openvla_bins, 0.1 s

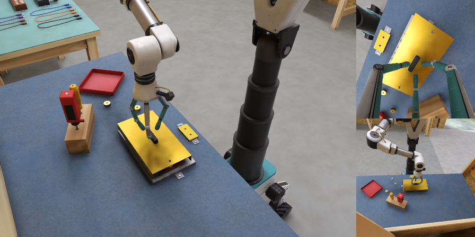R -94 39 1024, 1 75 66, -85 36 -39, 38, tips 0 -25 200, 22 13 199, -22 13 199. Base. Camera 808, 0 -75 -67

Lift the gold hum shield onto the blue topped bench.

128 130 130 128 128 128 43 128 131 127 125 126 127 131 126 127 128 128 128
